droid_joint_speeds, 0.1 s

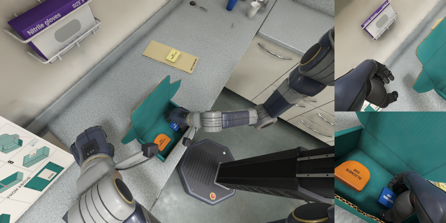R joints -84 10 44 102 -35 -84 48, 405 -9 19, 0 0 -100, 97 -22 0, 59, tips 15 10 125, 21 83 126, 4 85 125, -12 84 122, -27 86 109. L joints 45 57 -45 97 57 -84 -6, 560 212 253, 15 -9 -98, -85 49 -17, 27, tips 15 -26 124, 21 -68 125, 4 -68 125, -13 -69 122, -27 -71 109. Torso joints 670. Base. Camera 387 232 694, 11 -39 -91, -91 -40 6

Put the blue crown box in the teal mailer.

[-0.33, 0.34, 0.47, 0.34, -0.22, -0.31, -0.49, 0.39, 0.000, 0.000, 0.000, 0.000, 0.000, 0.000, 0.000, -0.014, 0.000, 0.000, 0.000, 0.000, 0.000, 0.000, 0.000, 0.01, -0.01, 0.00, 0.00, 0.00, 0.00, 0.00, 0.72, 0.000, 0.000, 0.000, 0.000, 0.000, 0.000, 0.000, 0.000, 0.000, 0.000, 0.000, 0.000, 0.000, 0.000, 0.000, 0.003, 0.000, 0.000, 0.00]
